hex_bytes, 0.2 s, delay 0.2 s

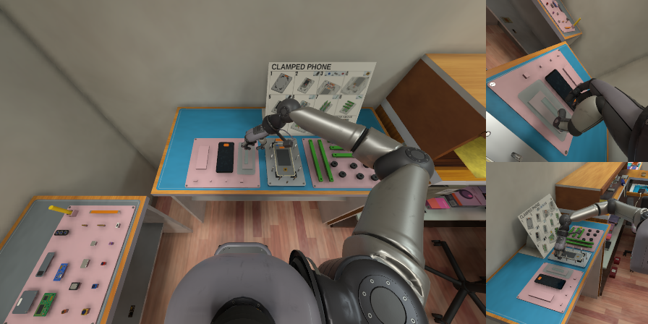R 39 511 364, 0 100 0, -100 0 -1, 9, tips 15 24 90, 15 55 92, 5 36 62, -8 34 55. Base. Head 0 59. Camera 602, 0 86 51, 100 0 0

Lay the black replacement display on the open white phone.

75A98A88C7FF7FB7ACE33800800800800800800800800800800800800800800800800800
